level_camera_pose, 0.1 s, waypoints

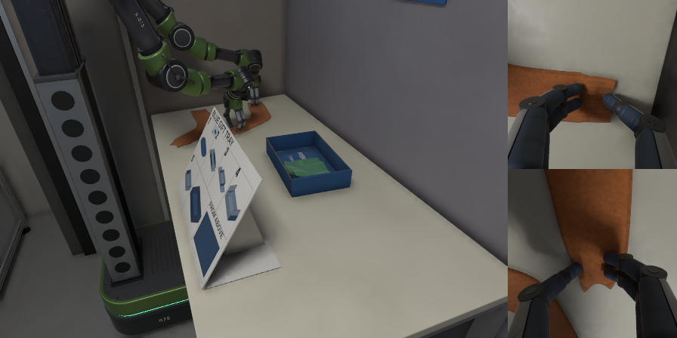R -105 607 1319, 0 100 0, 72 0 -69, 29, tips 0 -23 145, 12 23 146, -12 23 146. L -25 606 1604, 1 100 -1, -20 1 98, 27, tips 0 23 145, 12 -22 146, -12 -22 146. Base. Camera 625, -2 53 85, 100 4 0
R474652580500600500572500431029t500500500i500500500m500500500 L494652651501600499480501598027t500500500i500500500m500500500 B500500500

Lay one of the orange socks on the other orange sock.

R473652580499600500572500430024t500503500i500497500m500497500 L493653650501600498480502598022t500498500i500503500m500504500 B501499500
